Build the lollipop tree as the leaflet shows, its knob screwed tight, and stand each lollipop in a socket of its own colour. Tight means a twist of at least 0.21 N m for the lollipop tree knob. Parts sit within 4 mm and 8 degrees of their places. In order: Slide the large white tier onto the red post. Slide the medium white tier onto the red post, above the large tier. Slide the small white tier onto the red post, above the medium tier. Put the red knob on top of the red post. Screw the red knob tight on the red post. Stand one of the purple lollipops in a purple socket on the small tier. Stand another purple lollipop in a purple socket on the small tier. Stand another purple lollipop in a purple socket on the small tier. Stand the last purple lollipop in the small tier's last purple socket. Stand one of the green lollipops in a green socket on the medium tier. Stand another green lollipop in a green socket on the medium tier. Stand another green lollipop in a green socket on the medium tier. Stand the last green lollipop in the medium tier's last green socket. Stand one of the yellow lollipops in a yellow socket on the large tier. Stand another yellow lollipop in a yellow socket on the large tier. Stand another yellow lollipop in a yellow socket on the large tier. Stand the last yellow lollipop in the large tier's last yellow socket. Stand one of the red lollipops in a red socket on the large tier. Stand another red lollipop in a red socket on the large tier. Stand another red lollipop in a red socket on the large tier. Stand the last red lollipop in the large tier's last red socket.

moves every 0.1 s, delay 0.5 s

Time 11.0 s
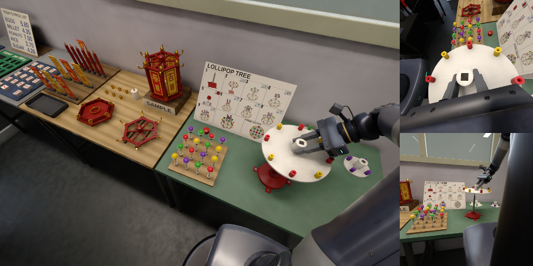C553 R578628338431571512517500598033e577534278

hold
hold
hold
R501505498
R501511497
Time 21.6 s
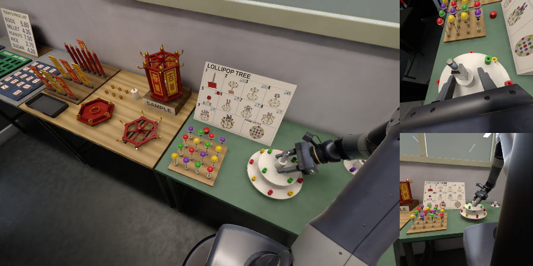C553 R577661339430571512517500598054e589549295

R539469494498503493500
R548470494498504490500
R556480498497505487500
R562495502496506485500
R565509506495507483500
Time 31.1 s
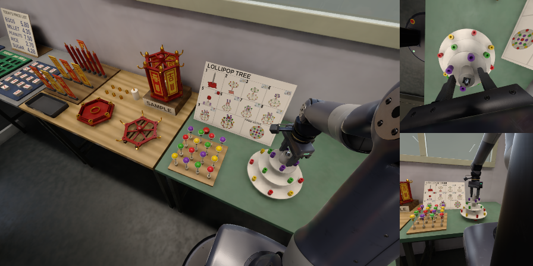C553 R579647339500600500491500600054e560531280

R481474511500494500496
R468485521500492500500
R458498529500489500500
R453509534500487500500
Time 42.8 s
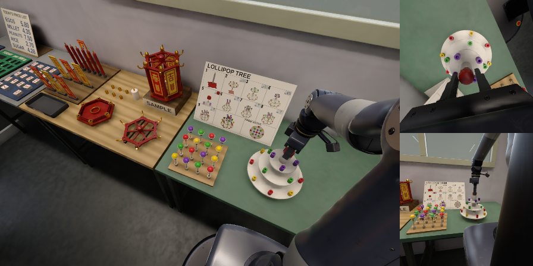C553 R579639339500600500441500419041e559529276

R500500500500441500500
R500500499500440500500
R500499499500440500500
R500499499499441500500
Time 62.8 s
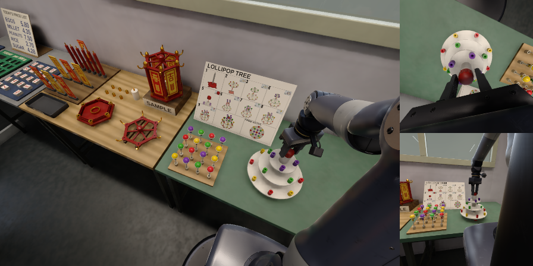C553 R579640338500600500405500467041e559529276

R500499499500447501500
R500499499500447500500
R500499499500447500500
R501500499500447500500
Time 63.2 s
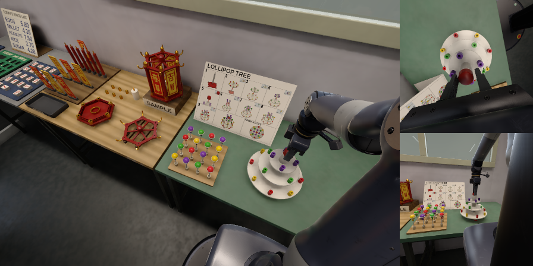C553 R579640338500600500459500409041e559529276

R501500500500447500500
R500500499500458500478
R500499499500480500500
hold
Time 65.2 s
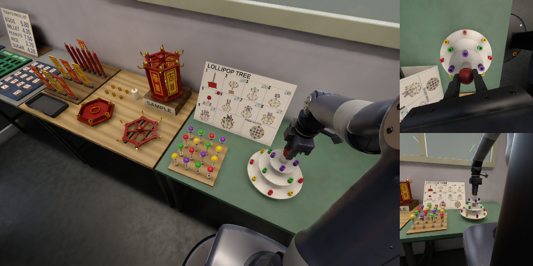C553 R579640339500600500470500405031e559529276

R500500498500532500500
R500500498499523500500
R500500499499512500500
R499500499500504500500
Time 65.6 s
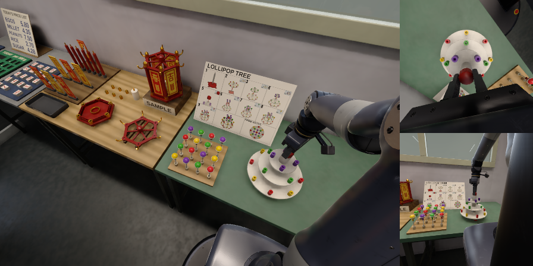C553 R579640339500600500416500446031e559529276

hold
hold
R500500499500501500511
hold
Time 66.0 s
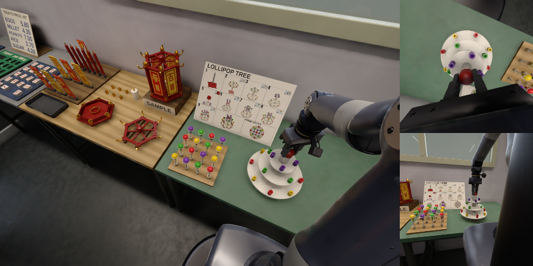C553 R579640338500600500402500481030e559529276

hold
hold
R500492500
R500480500
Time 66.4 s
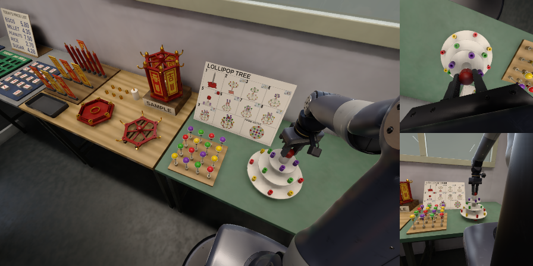C553 R579640338500600500402500483031e559529276

R497474501500499500500
R492475504500498500500
R482482512500497500500
R468492520500496500500
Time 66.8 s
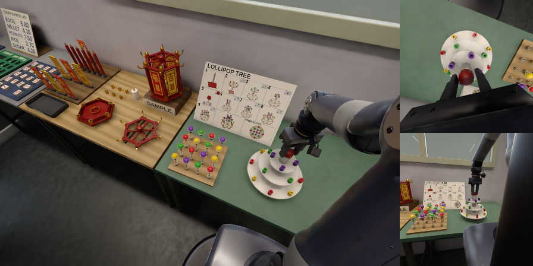C553 R579640338500600499401500483041e559529276

R456501526500494500500
R451508528500492500500
R451514528500491500500
R452519526500491501500
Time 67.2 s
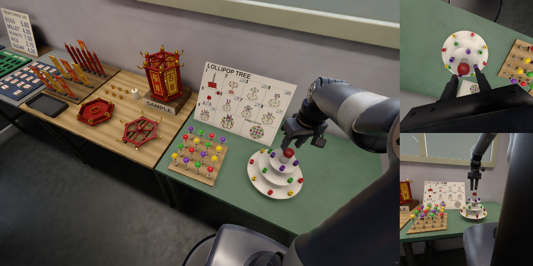C553 R577630340500600500402500481041e557527272

R453523526501491501500
R454527525501491501500
R457531523501491501500
R461536521500492500500
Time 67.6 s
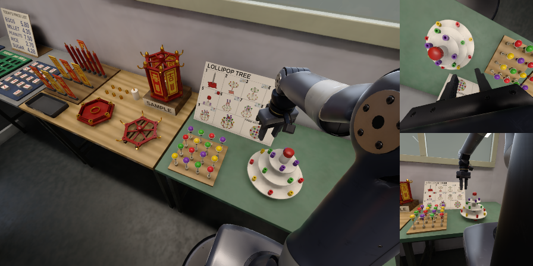C553 R557631352501600499404500472041e552529278

R470536516500495500500
R482533510501497501500
R493522504
R498510500
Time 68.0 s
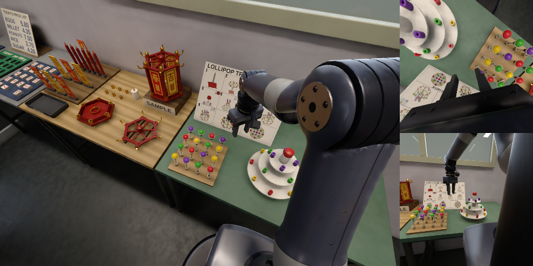C553 R537642363500600499409500459041e545535291

hold
hold
hold
hold
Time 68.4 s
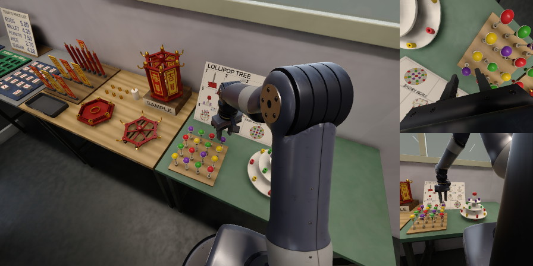C553 R526657369500600499412500452041e538545303

hold
R502499499
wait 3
R501508501
R501517503
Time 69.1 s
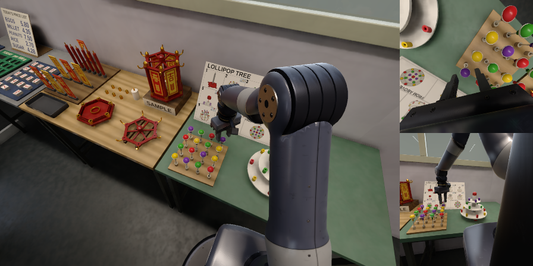C553 R525658369500600500412500453041e538546305

R501519502
R501516500
R501511499
R500506499500500500478
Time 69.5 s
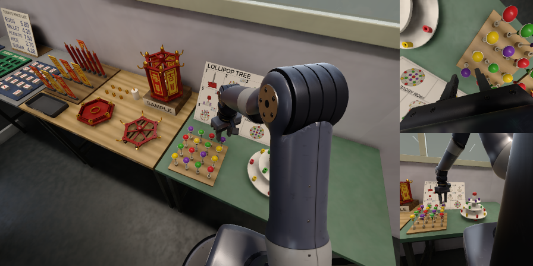C553 R526658369500600500412500453041e538546305

hold
hold
R501499499
R501497499
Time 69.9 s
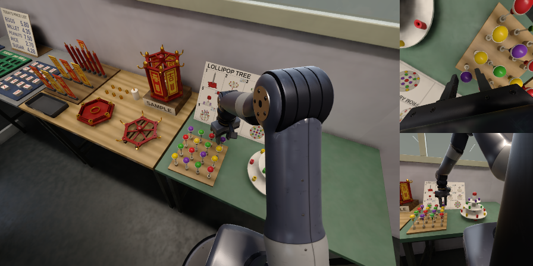C553 R526666370500600500412500453041e537550309

R501487499
R502474499500499500494
R506463498500496500500
R513459495500492500500
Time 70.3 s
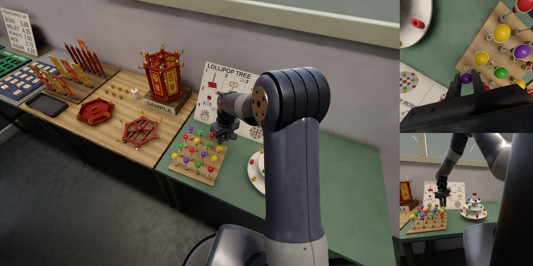C553 R526667370500600500412500453025e537551310

R525458488499487500500
R535460481499482499500
R541464476499479499500
R543469473499479499500
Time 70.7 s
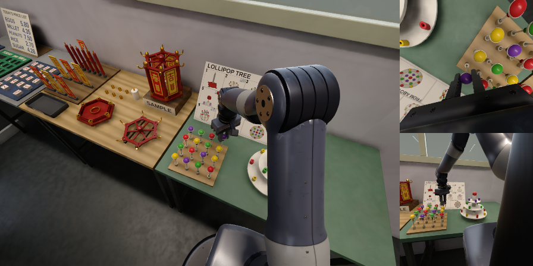C553 R526660370500600500413500451025e538548307

R545473471498479499500
R546477469498479499500
R545481468499482499500
R542484469500486499500
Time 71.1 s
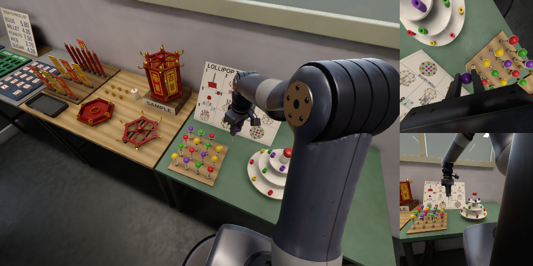C553 R538642364501600499426500433025e543539296

R532491476499491499500
R522497483499496499500
R511500492
R504500497
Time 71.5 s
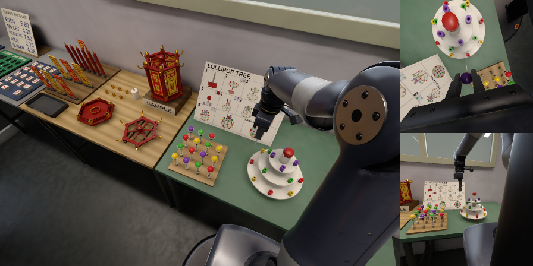C553 R557631352502600498450500413025e550531282

hold
hold
hold
R500501499
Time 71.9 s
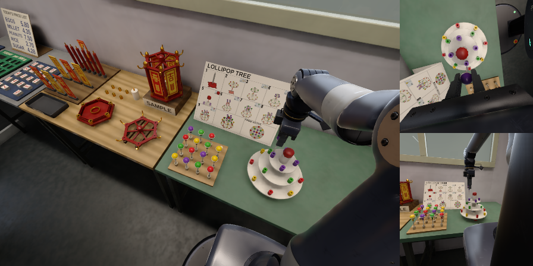C553 R570628343503600498460500408025e554527273

R500504500
R500508500
R500511499
R500512499
R500511499
R500508499
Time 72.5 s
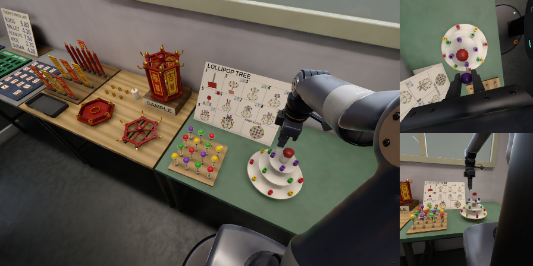C553 R570628343503600498460500408025e554527272

R500504499500500500516
hold
hold
hold
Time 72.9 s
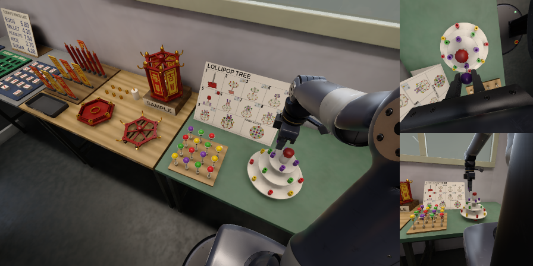C553 R570633343503600498460500408025e554528275

R501497500
R501486500
R499475499500499500500
R492476500500498500500
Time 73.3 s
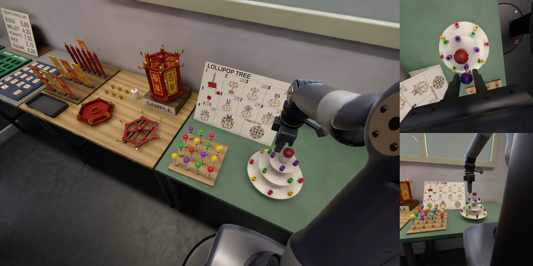C553 R570635343503600498460500408036e555528276

R481483501500496500500
R464494502500492501500
R449502502501489501500
R441508502501485501500
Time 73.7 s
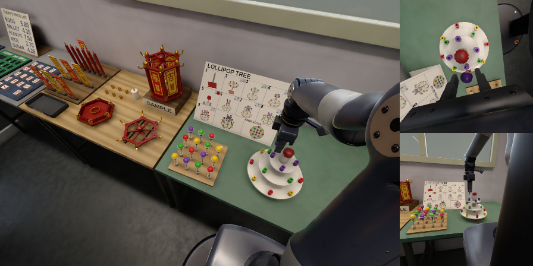C553 R570633343503600498460500408041e554528275

R440512502500483501500
R440515501500482501500
R440517501500480502500
R441520500500480502500
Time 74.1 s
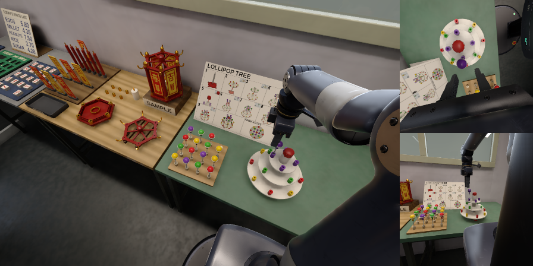C553 R561626344503600498466500406041e551527271

R441522501500480502500
R442524501500481502500
R444527500500482502500
R447531500500485502500
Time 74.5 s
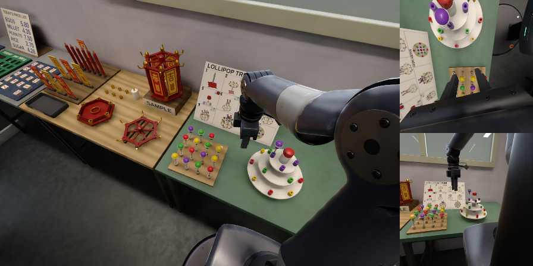C553 R535630345503600500490500400041e544528274

R452534500500488501500
R465532500500492501500
R480528500500496501500
R492516500
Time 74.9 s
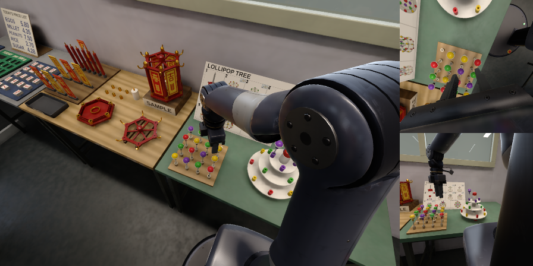C553 R509640345502600500520500402041e534532282

hold
R501500499
R501500499
hold
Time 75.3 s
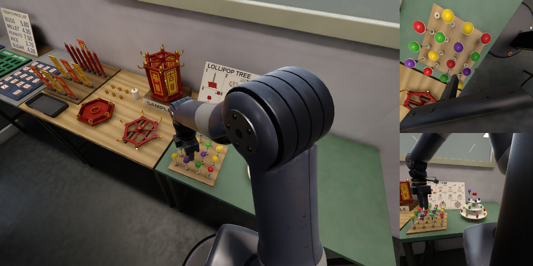C553 R489654345501600500538499407041e522540291

hold
R501508500
R501517500
R501519500
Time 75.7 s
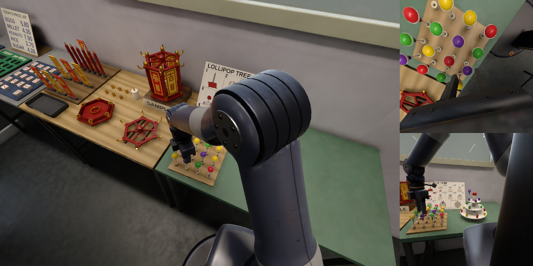C553 R487658345501600500539500408041e519542293

R501516500
R501511499
R501506499500500501478
hold
hold
